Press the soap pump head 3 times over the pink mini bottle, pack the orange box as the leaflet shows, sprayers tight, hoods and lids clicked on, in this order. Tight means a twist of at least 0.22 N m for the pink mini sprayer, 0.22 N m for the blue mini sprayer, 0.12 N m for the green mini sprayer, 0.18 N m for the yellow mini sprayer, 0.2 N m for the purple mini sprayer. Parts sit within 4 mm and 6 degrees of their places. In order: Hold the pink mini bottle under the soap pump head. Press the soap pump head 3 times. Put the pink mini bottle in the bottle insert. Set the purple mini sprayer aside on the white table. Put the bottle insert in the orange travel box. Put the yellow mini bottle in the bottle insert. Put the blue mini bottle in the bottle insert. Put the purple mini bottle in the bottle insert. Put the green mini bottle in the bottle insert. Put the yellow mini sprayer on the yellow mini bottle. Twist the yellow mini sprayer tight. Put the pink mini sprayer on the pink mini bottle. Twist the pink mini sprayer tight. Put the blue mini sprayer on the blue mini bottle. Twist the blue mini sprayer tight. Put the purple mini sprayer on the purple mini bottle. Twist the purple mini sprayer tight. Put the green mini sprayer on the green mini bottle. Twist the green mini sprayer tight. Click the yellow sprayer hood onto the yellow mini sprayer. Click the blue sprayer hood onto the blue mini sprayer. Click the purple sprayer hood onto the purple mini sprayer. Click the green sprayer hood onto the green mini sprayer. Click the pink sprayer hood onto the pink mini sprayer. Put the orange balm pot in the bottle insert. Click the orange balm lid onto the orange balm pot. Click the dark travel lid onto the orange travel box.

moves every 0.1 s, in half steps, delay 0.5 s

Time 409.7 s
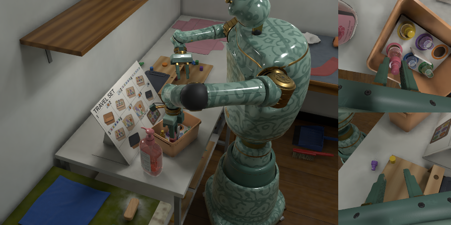C539 R515755635508574433404489476033e583709685 L498758527500600500539500592023e517664469

R521514612529496505500
R521512612530496506500
R521512612530494506497
R521512612529494505500e509516491
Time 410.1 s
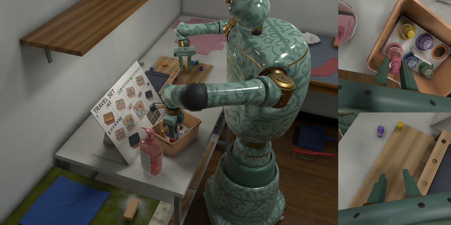C539 R519757656506585448405489471033e588707685 L498758527500600500539500592023e517664469

R521512612529496505500e506524487
R521514608529496505500e502524487
R519518598527496504496e500526487
R514524576523498502500 L500500500
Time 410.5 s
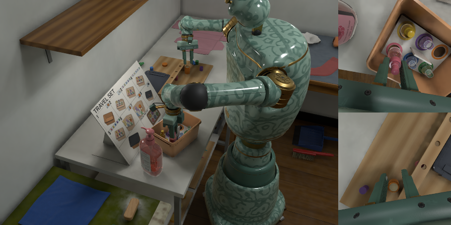C539 R524760683503595469407492465026e593707684 L498758527500600500539500592023e517664469

R510530552519498502497
R508526529513498502500
R505520512508500502500
R503512504
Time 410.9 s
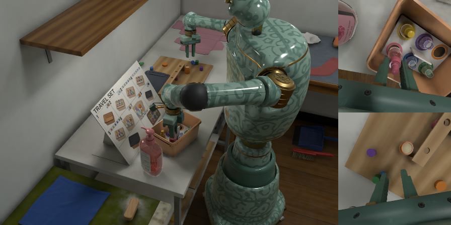C539 R528763703501599486408495460026e594711682 L498758527500600500539500592023e517664469

hold
hold
hold
R502504501 L503502499
